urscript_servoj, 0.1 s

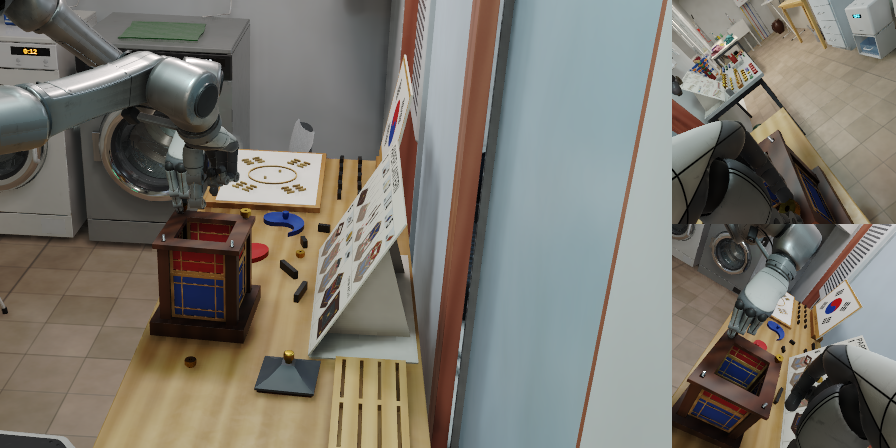R joints 59 64 -59 120 92 -55 -17, 562 -152 302, 0 0 -100, 17 98 0, 26, tips 15 21 122, 17 80 123, 7 47 80, -11 43 71. L joints 30 37 -42 127 65 -78 -19, 465 62 199, 0 0 -100, -1 100 0, 3, tips 16 -37 134, 17 -63 135, 7 -49 68, -11 -46 60. Torso joints 850. Base. Camera 848 -1397 842, -6 91 -41, 100 9 4
servoj([1.0267, 1.1194, -1.0339, 2.0976, 1.6026, -0.9522, -0.2931]) # right
rq_move(192) # right
set_thumb([0.015, 0.021, 0.122]) # right
set_index([0.017, 0.080, 0.123]) # right
set_middle([0.007, 0.047, 0.080]) # right
set_ring([-0.011, 0.043, 0.071]) # right
servoj([0.5224, 0.6522, -0.7294, 2.2224, 1.1413, -1.3621, -0.3277]) # left
rq_move(247) # left
set_thumb([0.016, -0.037, 0.134]) # left
set_index([0.017, -0.063, 0.135]) # left
set_middle([0.007, -0.049, 0.068]) # left
set_ring([-0.011, -0.046, 0.060]) # left
set_torso([0.850])
set_base([0.000, 0.000, 0.0000])

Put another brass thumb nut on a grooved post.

rq_move(191) # right
servoj([0.5197, 0.6495, -0.7337, 2.2183, 1.1353, -1.3587, -0.3308]) # left
rq_move(255) # left
set_thumb([0.021, -0.076, 0.114]) # left
set_index([0.025, -0.027, 0.115]) # left
set_ring([-0.011, -0.045, 0.061]) # left
set_base([0.000, 0.000, -0.0002])
